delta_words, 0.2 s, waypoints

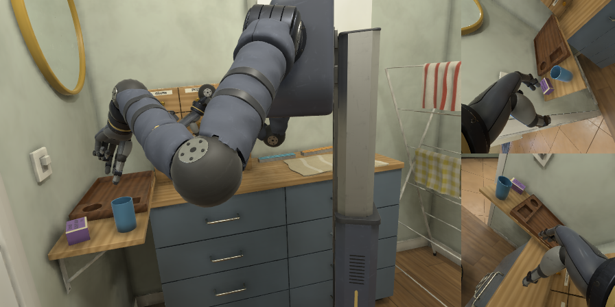R -189 245 1093, 0 100 0, -95 0 -32, 96, tips 15 -12 123, 21 106 124, 4 106 125, -13 107 122, -28 104 102. L -309 204 677, -32 94 -15, 48 3 -88, 72, tips 15 -3 124, 24 -90 125, 6 -90 125, -10 -40 66, -22 -39 60. Base. Camera 419, -2 25 97, 100 9 0

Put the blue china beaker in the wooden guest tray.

R right 0 tipaway 0t500500500m500500500r500500500l500500500 L right 3 down 11 away 53 tipnear 2 cw 5 tipleft 2 open 1t500500500i500500500m500500500r500500500l500500500 B500500500
